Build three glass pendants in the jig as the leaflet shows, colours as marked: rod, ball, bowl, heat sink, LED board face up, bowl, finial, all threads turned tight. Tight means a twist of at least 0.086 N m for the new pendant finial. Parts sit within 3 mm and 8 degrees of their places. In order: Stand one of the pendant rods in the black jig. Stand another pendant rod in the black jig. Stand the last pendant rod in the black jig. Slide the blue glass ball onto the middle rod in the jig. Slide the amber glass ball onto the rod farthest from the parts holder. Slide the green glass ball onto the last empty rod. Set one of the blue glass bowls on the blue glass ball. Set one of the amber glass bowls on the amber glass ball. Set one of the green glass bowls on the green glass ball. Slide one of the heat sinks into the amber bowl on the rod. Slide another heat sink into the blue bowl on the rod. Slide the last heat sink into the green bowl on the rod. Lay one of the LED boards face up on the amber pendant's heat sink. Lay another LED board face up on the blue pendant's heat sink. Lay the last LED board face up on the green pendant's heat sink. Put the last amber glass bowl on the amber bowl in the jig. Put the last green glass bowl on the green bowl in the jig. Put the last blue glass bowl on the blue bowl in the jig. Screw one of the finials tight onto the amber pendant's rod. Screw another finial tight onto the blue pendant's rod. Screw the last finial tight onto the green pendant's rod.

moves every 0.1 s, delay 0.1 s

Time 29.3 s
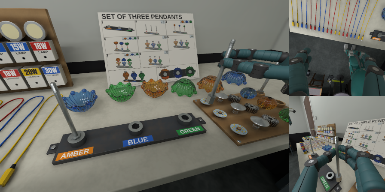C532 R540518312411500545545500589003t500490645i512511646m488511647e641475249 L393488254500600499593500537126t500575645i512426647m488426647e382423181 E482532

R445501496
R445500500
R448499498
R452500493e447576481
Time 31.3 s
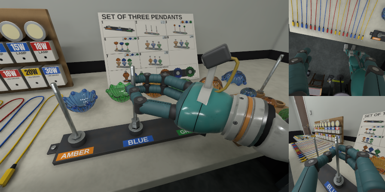C532 R496529301417503555555499583003t500490645i512511646m488511647e599542220 L393488254500600499593500537126t500575645i512426647m488426647e382423181 E482532

R499507499
R500508499
R500508500
hold
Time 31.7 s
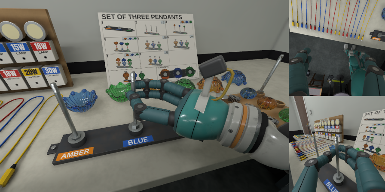C532 R496532301417503555555499583003t500490646i512511646m488510647e601542221 L393488254500600499593500537126t500575645i512426647m488426647e382423181 E482532

R500501500
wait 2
Rt500505498i500496499m500495498
Rt500500499i500499500m500499500
Rt500498500i500502500m500502500
Rt500498500i500503500m500503500
Rt500497500i500504500m500504500
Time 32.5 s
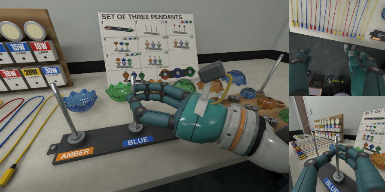C532 R496533301417503555555499583007t500488646i512512647m488512647e601541221 L393488254500600499593500537126t500575645i512426647m488426647e382423181 E482532

Rt500493500i500507500m500507500
Ri500504500m500505500
Ri500503500
hold
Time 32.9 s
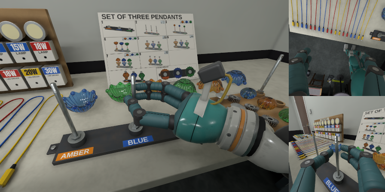C532 R496533301417503555555499583018t500482646i512517647m488518647e601541221 L393488254500600499593500537126t500575645i512426647m488426647e382423181 E482532

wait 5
R509499495t500499500i500501500m500501500
R520499492
R534500499
R544500509
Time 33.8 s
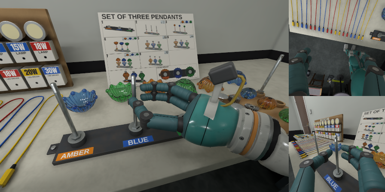C532 R500533299417503555555499583021t500480646i512519647m488519647e606539219 L393488254500600499593500537126t500575645i512426647m488426647e382423181 E482532

R552500513500499501500
R559501514500498501500e562426535
R561501516500498501500e550420536
R562500519500498500500e535423531
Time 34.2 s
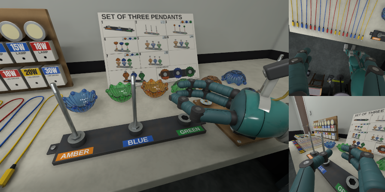C532 R521533304416502554554500584022t500480646i512519647m488519647e630515230 L393488254500600499593500537126t500575645i512426647m488426647e382423181 E482532

R563500521501498500500
R562500521501498501500
R561500521500498501500
R562500521
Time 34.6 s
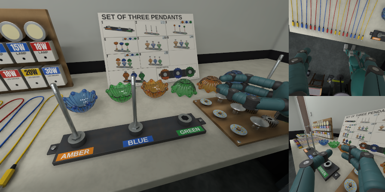C532 R548533312414502551551500586022t500480646i512519647m488519647e641485242 L393488254500600499593500537126t500575645i512426647m488426647e382423181 E482532

R562501522501499500500
R562501522501498501500
R562500522500498501500
R561501521500498500500
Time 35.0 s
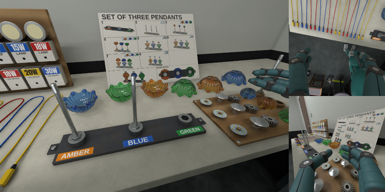C532 R575532322413501549549500587022t500480646i512519647m488519647e641475247 L393488254500600499593500537126t500575645i512426647m488426647e382423181 E482532

R562501522
R560501522500499501500
R552501523500498501500
R540501525
